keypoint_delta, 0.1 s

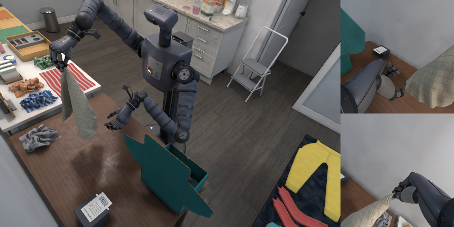R -406 530 746, -18 94 -29, -50 -34 -79, 0, tips 16 44 125, 21 53 126, 5 46 125, -13 47 122, -28 49 110. L -243 836 735, -82 57 -3, -5 -1 100, 42, tips 15 -18 124, 21 -75 126, 4 -75 125, -12 -75 122, -27 -78 109. Base. Camera 1057, 8 71 70, 99 -11 0

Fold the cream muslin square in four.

R497499504504500497506500496t502527489i499482493m500494497r500500500l500501500 L499498496502501500498500509t500500500i500500500m500500500r500500500l500500500
